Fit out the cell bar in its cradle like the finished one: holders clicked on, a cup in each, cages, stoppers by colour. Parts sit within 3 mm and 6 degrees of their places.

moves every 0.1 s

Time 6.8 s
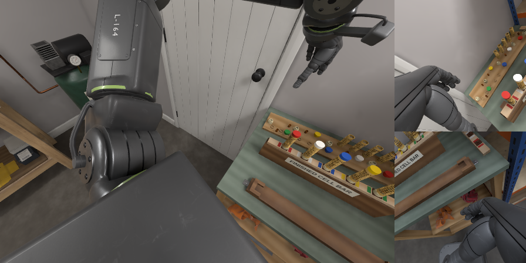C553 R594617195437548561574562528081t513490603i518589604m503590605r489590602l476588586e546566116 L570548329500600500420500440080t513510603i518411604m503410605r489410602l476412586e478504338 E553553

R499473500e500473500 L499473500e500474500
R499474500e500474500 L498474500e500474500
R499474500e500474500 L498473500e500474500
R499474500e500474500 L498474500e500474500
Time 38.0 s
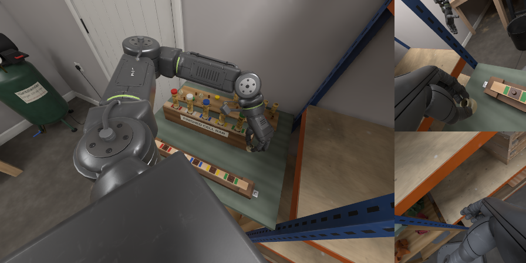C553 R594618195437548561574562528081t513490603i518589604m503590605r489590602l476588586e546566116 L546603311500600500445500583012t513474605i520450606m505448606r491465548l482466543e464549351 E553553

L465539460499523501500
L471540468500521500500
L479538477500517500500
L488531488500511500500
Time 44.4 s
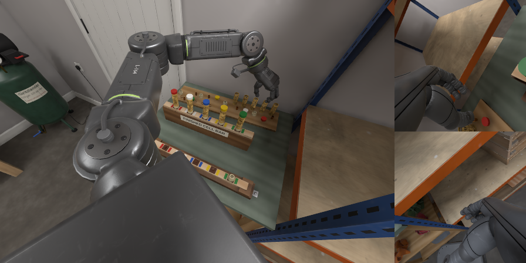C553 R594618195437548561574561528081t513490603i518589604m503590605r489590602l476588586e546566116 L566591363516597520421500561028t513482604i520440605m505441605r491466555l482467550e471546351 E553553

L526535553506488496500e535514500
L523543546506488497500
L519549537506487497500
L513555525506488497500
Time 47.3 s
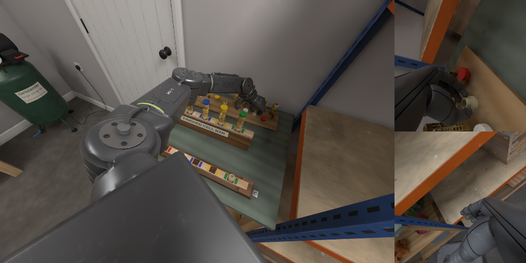C553 R594618195437548561574562528081t513490603i518589604m503590605r489590602l476588586e546566116 L577636387515593534408500539015t513475604i520447605m505448605r491466555l482467550e492568346 E553553

Lm500505500
Lt500497500i499501500m500501500
Lt501491498i499504499m500501499r500500499l501500499
Lm500500499r500500497l501500498
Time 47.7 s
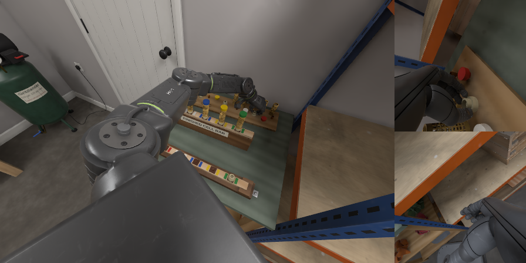C553 R594618195437548561574562528081t513490603i518589604m503590605r489590602l476588586e546566116 L577636387515593534408500539014t513475605i520447605m505450605r491466555l482467550e492568346 E553553

L499498500t500494499
L499492500501500500500t500495499m500503499l500500498
L499483500t500494498m500504498r500500498l500500498
L499469499r500500498
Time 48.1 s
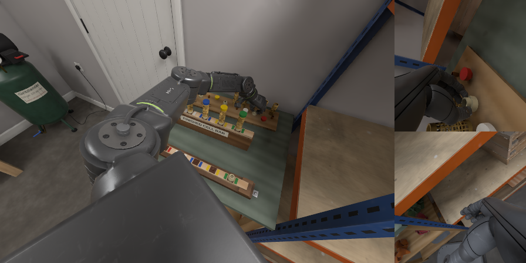C553 R594618195437548561574562528081t513490603i518589604m503590605r489590602l476588586e546566116 L577633387515593535408500539012t513474604i520448605m506449605r492466552l482467547e491566347 E553553

L498457498t500493498i500504499m500504498r500500498l501499498
L495449494r500500498e482469509
L491449488r500499498l500499498
L484462478
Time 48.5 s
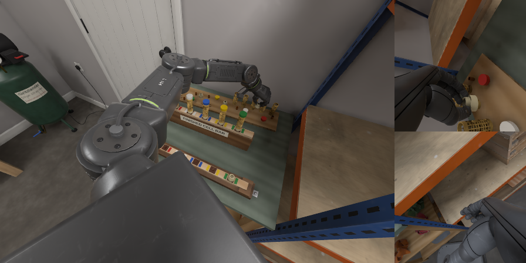C553 R594618195437548561574562528081t513490603i518589604m503590605r489590602l476588586e546566116 L576618385515592535408500539011t512473604i520448605m506451604r492466550l482466545e485557350 E553553

L480480472t502493498i499505499r500499498
L483509477t502492498m499503499l500499499
L491533487t502491498i499506499
L497545496r500499499l500499499
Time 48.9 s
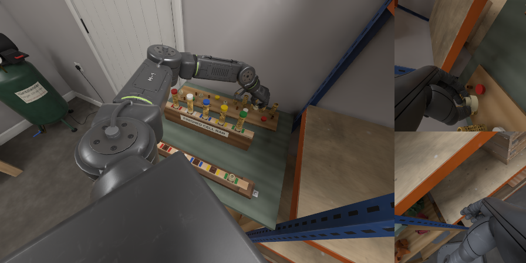C553 R594618195437548561574561528081t513490603i518589604m503590605r489590602l476588586e546566116 L572617378515592535408500539010t512472604i520448605m505451604r492465548l482465544e478555351 E553553

L500543499m500504499e511518497
L499532500t501495498i499505498m500503499
L498522499
L498512499
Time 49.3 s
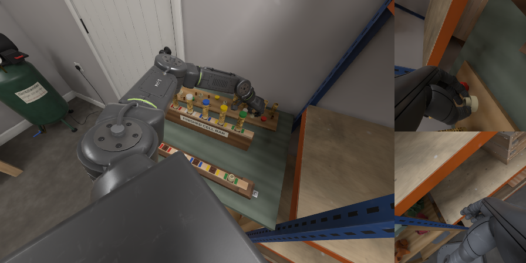C553 R594618195437548561574562528081t513490603i518589604m503590605r489590602l476588586e546566116 L571630377515593534408500539010t512473604i520449605m505451605r492465548l482465543e480560350 E553553

Lt502494499
hold
hold
hold
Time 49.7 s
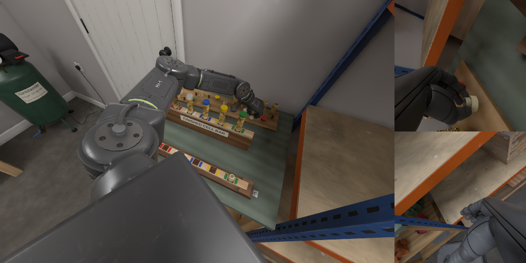C553 R594618195437548561574562528081t513490603i518589604m503590605r489590602l476588586e546566116 L571632377515593535408500539010t513473604i520449605m505451605r492465548l482465543e481561350 E553553

L499504500
L499508500
L499510500
L499508499m500501500l500501501
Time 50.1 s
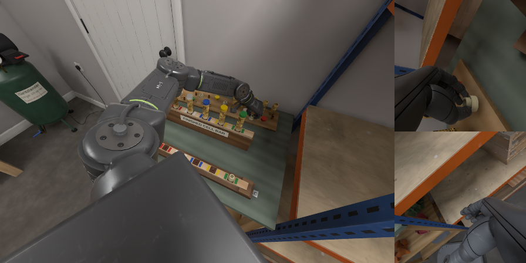C553 R594618195437548561574562528081t513490603i518589604m503590605r489590602l476588586e546566116 L571634378515593535408500539010t513473604i520449605m505451605r492465548l482465543e481563349 E553553

L499506499
L499504499t501495499i499503500
Lt500498500i500501500m500500499l500499500
Lt500501500i500499500m500499500l500499499
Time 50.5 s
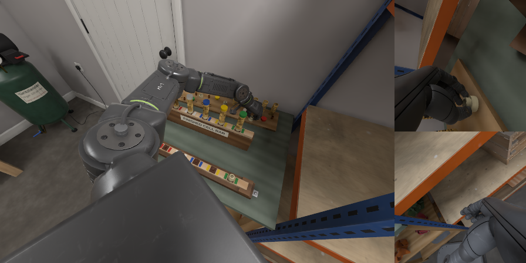C553 R594618195437548561574561528081t513490603i518589604m503590605r489590602l476588586e546566116 L571635378515593535408500539011t513474605i520449606m505452604r492465548l481465544e482563349 E553553

Lt500501500m500498501
Lt500501500i500497500m500497501
Lt500502500i500497500m500496501
Lt500505499i500493500m500492500r500501501l500500501
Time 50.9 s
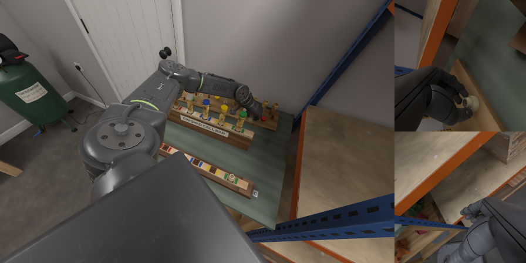C553 R594618195437548561574562528081t513490603i518589604m503590605r489590602l476588586e546566116 L571636378515593535408500539015t512476605i520447605m505449605r492464548l481465543e482564349 E553553

Lt501506499i500491500m500492500r500501504l501501502
Li500494500m500493500r500501503l501502505
Lt500502500i500498500l501501503
Lr500501504
